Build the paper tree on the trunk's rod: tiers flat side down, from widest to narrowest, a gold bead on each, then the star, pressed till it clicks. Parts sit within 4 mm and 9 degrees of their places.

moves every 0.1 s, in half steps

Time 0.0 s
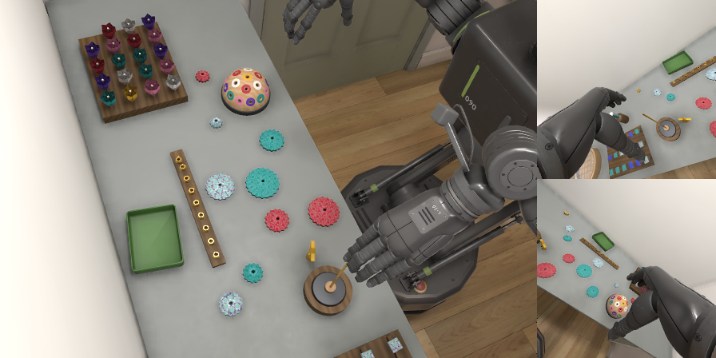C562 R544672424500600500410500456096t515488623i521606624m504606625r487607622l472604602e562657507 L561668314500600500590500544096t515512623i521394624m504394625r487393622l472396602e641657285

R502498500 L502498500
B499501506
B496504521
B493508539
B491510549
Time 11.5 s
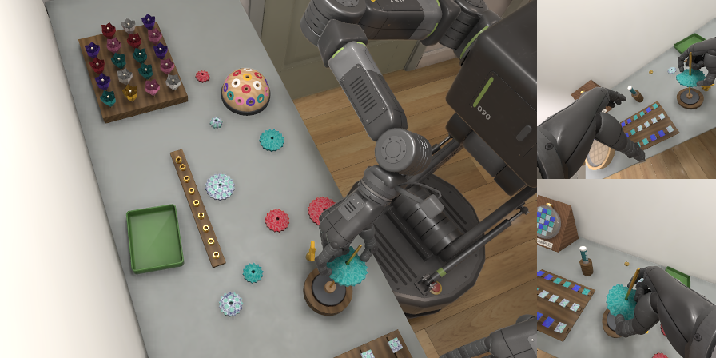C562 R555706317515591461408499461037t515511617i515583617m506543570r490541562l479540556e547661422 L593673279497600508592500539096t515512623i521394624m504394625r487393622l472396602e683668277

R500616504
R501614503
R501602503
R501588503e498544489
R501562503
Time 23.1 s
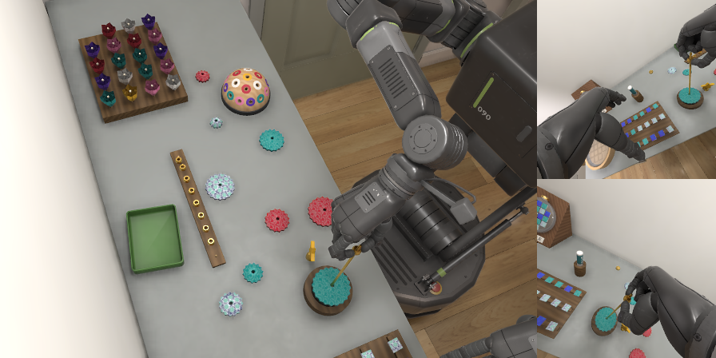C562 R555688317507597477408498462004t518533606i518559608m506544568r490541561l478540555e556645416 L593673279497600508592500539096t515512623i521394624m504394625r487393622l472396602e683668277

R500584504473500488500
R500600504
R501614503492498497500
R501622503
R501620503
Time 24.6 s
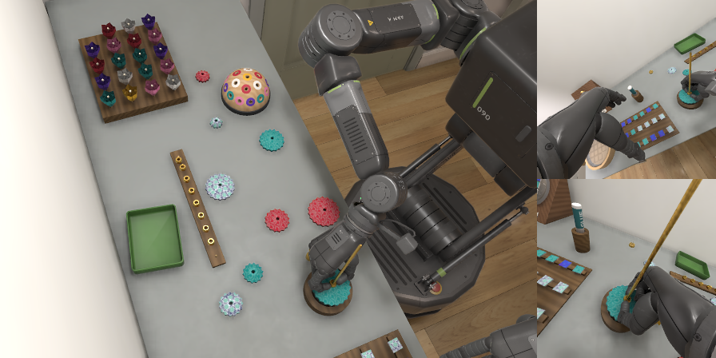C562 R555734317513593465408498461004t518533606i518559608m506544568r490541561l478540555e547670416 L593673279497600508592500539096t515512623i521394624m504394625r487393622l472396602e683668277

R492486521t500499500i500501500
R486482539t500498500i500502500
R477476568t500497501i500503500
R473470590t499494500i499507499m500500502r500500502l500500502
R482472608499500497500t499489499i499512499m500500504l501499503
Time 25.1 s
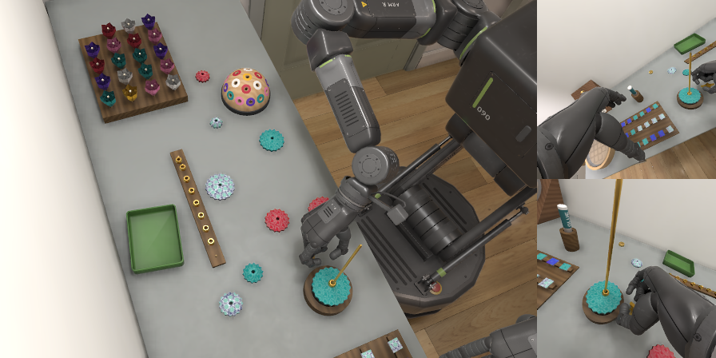C562 R550729330513592464408498461011t517528607i518565608m506544569r490541562l478540556e543667428 L593673279497600508592500539096t515512623i521394624m504394625r487393622l472396602e683668277

R498478616497500497500t498486502i498516500m500500505
R517486617495500496500t497485509i498517509r500500502l501499503e489496611
R527496617495500496500t498489508i499510508m500500502r500500502e496498609
R530518605497500497500t498493505i499506506m500500501
R527542589499500497500t499497502i499502502r500500502
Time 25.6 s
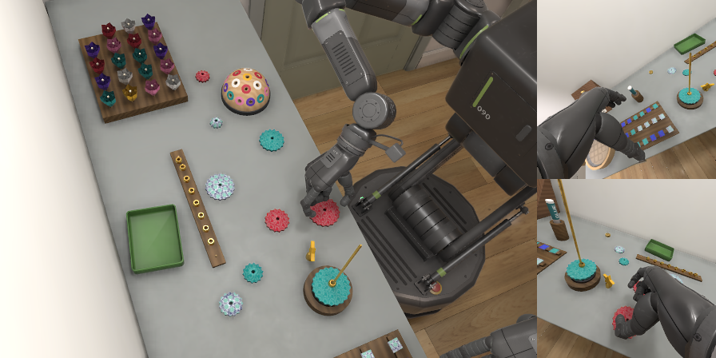C562 R554728355515591461408498462037t515511615i516583616m506543574r490541565l479539559e541666455 L593673279497600508592500539096t515512623i521394624m504394625r487393622l472396602e683668277

R518554556r500499501
R507546526t501499501i500501501
R502528507
R502510501
hold
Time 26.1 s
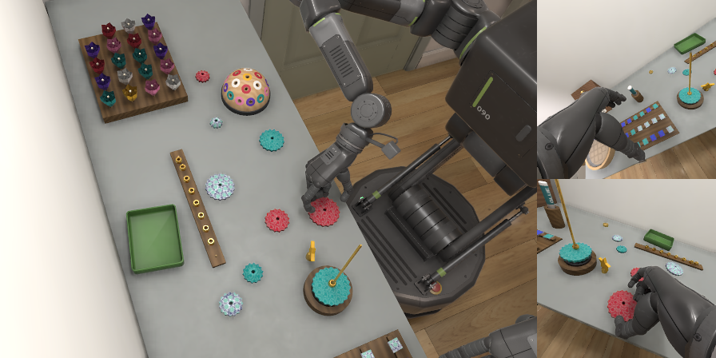C562 R556738362516591461408499461040t515509616i515585617m506543574r490540566l479539559e540673460 L593673279497600508592500539096t515512623i521394624m504394625r487393622l472396602e683668277

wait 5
R502498501
hold
hold
hold
R498512499
R496524499
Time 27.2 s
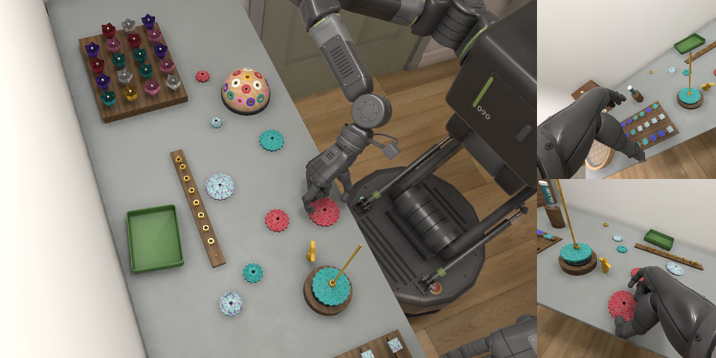C562 R556738362515591461408499461040t515509616i515585617m506543574r490540566l479539559e540673459 L593673279497600508592500539096t515512623i521394624m504394625r487393622l472396602e683668277

R496532499
R499530502498500499500
R501518503
hold
hold
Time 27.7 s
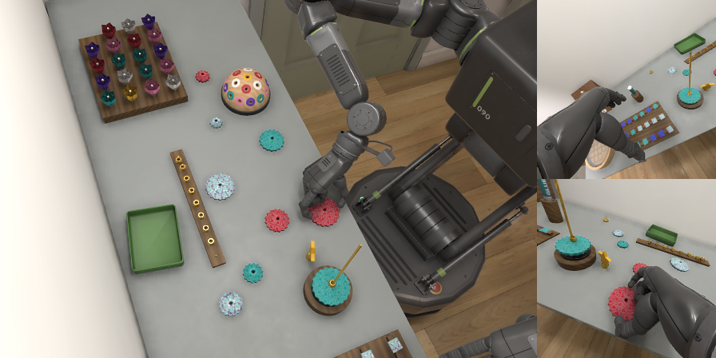C562 R556744361516590460408499461040t515509616i515585617m506543574r490540566l479539559e540677459 L593673279497600508592500539096t515512623i521394624m504394625r487393622l472396602e683668277

hold
Rt500503496i500497496
Rt500503500i500497500
Rt500503500i500498500m500500498r500500498l500500499
R500496500t500502500i500498500l500500498
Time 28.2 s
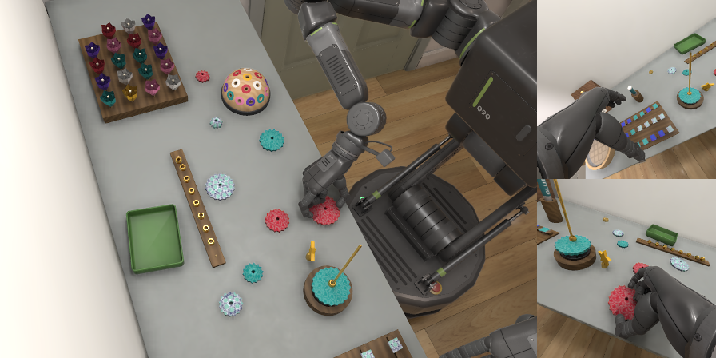C562 R556744361516590460408499462037t516511615i515582616m506544574r490540566l479539559e540677459 L593673279497600508592500539096t515512623i521394624m504394625r487393622l472396602e683668277

Rm500500497r500501498
Rr500501498l500500498
R501498503
R501486503
R501466503
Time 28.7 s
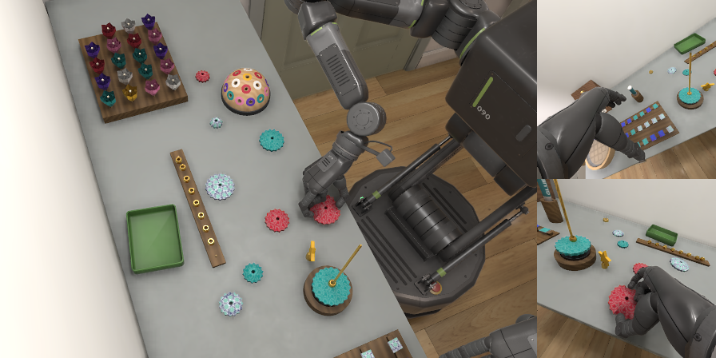C562 R556743361516590461408500462035t515512614i515581615m506544571r490541563l478539557e540677459 L593673279497600508592500539096t515512623i521394624m504394625r487393622l472396602e683668277

R500438496e505456504
R498414489e510438497
R495396473
R493388461
R490388452
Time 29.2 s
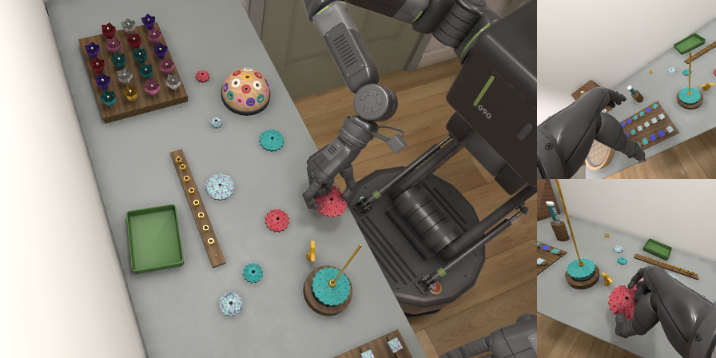C562 R555723357516590460408499462035t515512614i515581615m506544571r490541563l478539557e542664458 L593673279497600508592500539096t515512623i521394624m504394625r487393622l472396602e683667277

R490388447
R488388446
R488386446e521442461
R488386446
R490388447
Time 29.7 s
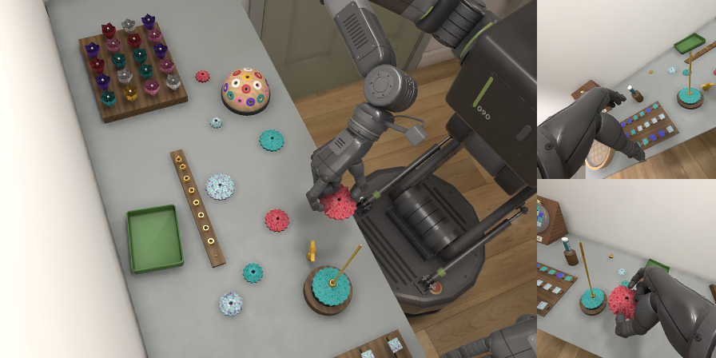C562 R552697343516591461408500461035t515512614i515581615m506544571r490541563l478539557e546650449 L593674279497600508592500539096t515512623i521394624m504394625r487393622l472396602e683668277

R491392443
R496400435
R507422424
R519450413
R524480417
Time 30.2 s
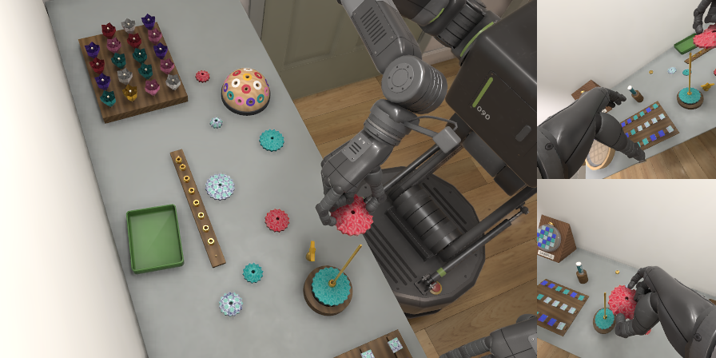C562 R552676326516591461408500461035t515512614i515581615m506544571r490541563l478539557e552642432 L593673279497600508592500539096t515512623i521394624m504394625r487393622l472396602e683668277

R523500436e526492431
R516506461
R507502486
hold
hold
